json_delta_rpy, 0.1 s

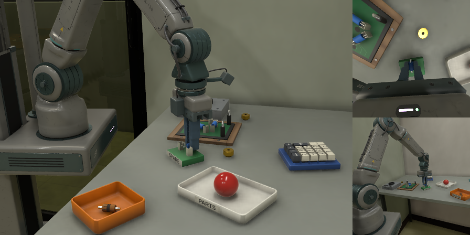R 463 -250 34, 1 0 -100, 48 -88 0, 12. Camera 511 -1092 396, -9 94 -33, 100 9 -3

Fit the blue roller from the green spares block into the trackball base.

{"arm": {"position": {"x": 0.7, "y": 4.7, "z": 11.6}, "grip": 0.09}}
